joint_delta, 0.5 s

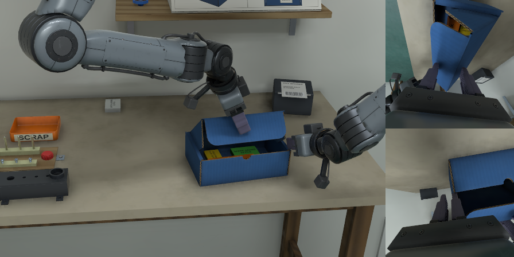R joints -48 13 -35 84 33 26 11, 126 -135 92, 88 13 -46, -14 99 1, 14. L joints -20 34 -64 118 14 -49 -36, 141 7 160, 26 -41 -87, 96 5 26, 52. Torso joints 683. Base. Camera -969 351 746, 87 -18 -47, -19 -98 2

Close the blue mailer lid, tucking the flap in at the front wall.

R502498500498500496497501 L513481512431464544526499 B500500500
